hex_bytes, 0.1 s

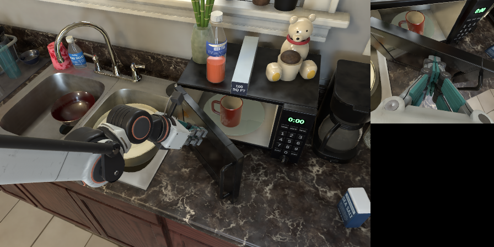R -6 602 498, 55 72 44, 62 1 -79, 0. Camera 1742, -5 74 67, 100 7 0

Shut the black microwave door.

8BB81C8B4800800800FFF
